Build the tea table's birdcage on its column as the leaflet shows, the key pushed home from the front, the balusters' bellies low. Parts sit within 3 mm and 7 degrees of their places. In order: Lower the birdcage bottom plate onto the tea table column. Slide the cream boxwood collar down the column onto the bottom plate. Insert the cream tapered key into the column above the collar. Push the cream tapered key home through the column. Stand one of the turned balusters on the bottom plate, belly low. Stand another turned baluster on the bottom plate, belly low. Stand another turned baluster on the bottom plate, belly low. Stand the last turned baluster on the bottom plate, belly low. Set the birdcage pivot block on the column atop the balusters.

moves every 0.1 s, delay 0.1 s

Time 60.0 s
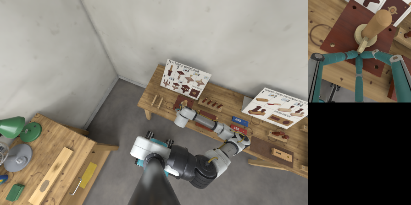C569 R561766333524582552591500458002t500488699i506504700m497500700e625699260

R501499506t500507498i491494496m509497496
R501499506t500505499i494496497m507498497
R501499505
R501499505
R501499505t500500501i498497500m501501501
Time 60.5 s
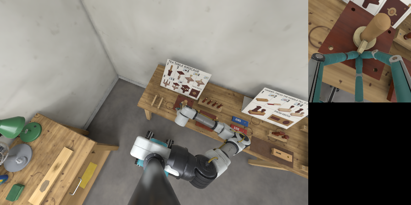C569 R562766335524582552591500458000t500491699i506504700m497500699e625699261

R501499504t500503501i496497500
Rm501501500
Rt500505500
Rt500503499
R500499501t500506498i491493496m509496497
Rt500510496i486490493m514492494
Ri485489492m515492493
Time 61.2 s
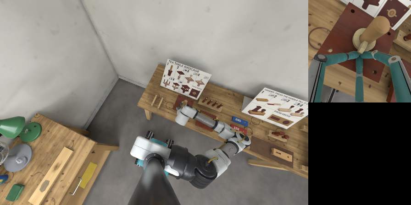C569 R563766336524582552591500458000t500492700i505505701m497501700e626699261

Rt500506497i491493495m508496496
Rt500497499i502499498m497503499
Rt500492500i509503499m489508500
Rt500491500i510504499m489508500
Rt500491501
hold
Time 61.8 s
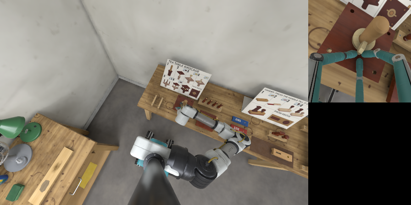C569 R563766336524582552591500458018t500484699i513508699m487508699e626699261

Rt500500501
Rt500501500
Rt500502500
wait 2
R496493494
R494486488500499500500t500497500i502501500m498501500
R495478482497497500500t500491500i507504500m493504500
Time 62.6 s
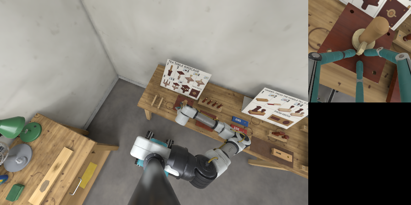C569 R562765336524582552591500458021t500483700i515509699m485509699e626698261

R502474481494494500500t500489500i509505500m490505500
R520474485489490501500
R539477492485487501500m496502500
R555482501482485501500
R564487509481483501500
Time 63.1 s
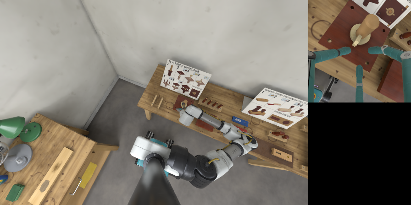C569 R568757330519587545595496468043t500472700i524514699m475514700e634687253

R569492514483482499500
R571495517486482497500
R572497517490481494500
R573498516493481491500
R574498515495481489500
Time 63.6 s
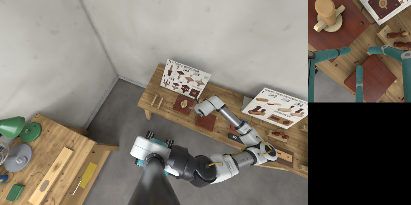C569 R591755334513594530599490490043t500472700i524514699m475514700e639677244

R575498515496480489500
R574498515496480489500
R575498515496480489500
R574499515496481489500
R575501515496481489500
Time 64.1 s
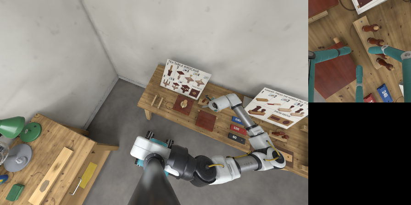C569 R620755340518594528596477516043t500472700i524514699m475514700e641672238

R573506515496481489500
R569513514496481489500
R556528511496482490500
R540542507496485492500e496512512
R523553504498490495500e495516512
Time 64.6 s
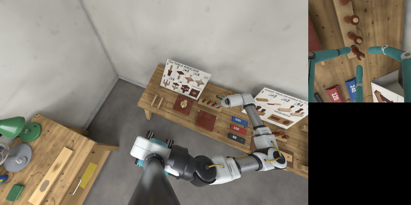C569 R648759345523593528585466541043t500472700i524514699m475514700e640672238

R510556502499494497500
R503549500
R500537499
R499523499
hold
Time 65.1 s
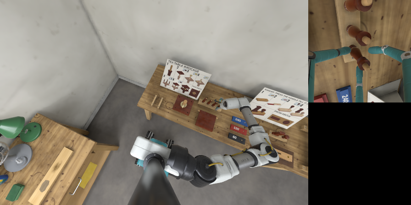C569 R654778346525593528579464549043t500472700i524514699m475514700e638678243

hold
hold
R498499499
hold
Rt500503500i498499500m503499500
Rt500506500i496498500m505498500
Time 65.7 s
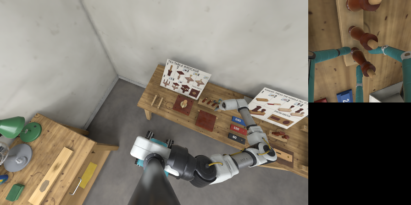C569 R654781346525593528579464549042t500472700i524514699m476514700e638679243

hold
Rt500506500i496498500m504497500
Rt500506500i496498500m504497500
Rt500506500i497498500m504497500
Rt500506500i497498500m504498500
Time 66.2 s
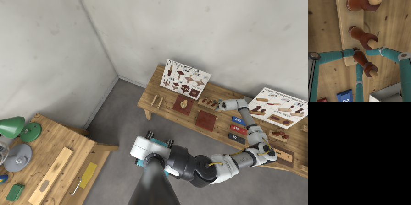C569 R654781346525593528579464549026t500482700i517510699m483510700e638679243

Rt500501500i497498501m505498500
Rm501500500
Rt500506498i495497498m506496498
Rt500514495i486492494m514491494
Rt500519493i480489491m522487491
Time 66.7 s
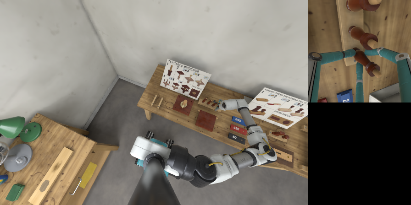C569 R654781346525593528579464549023t500484700i516509700m484509700e638679243

Rt500514495i484491494m518489493
Rt500513496
R498496500
R499489500
R499480500
R499465500
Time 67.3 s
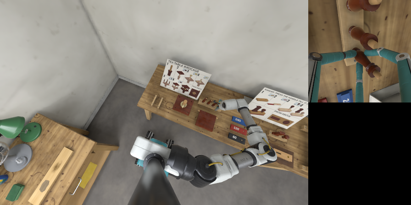C569 R654781346525593528579464549020t500486699i515509699m484509700e638679243

R498452499
R495439500500498500500i484490494m519491493
R490432500499495500500
R477432504499492500500
R463438507499490500500
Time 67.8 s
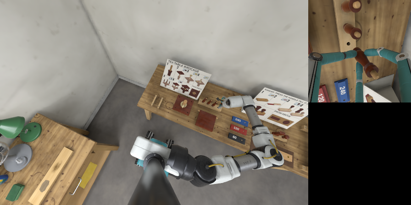C569 R653764347525593529578464551020t500487698i515509699m485509700e640672240

R448450510499488500500
R437462512499488501500
R430473514499487501500
R426482514499488501500t500511497i483491493
R425488515499487500500
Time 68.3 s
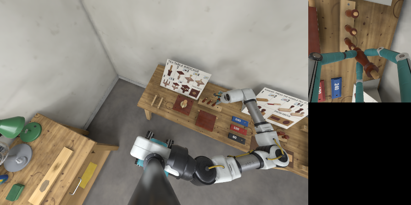C569 R635745351520593531570465562020t500487698i515509699m485509700e640668242

R424492515499488500500e492501533
R424495515499487500500
R424495515500488500500m520492492
R424495515500487500500
R423496515500487501500
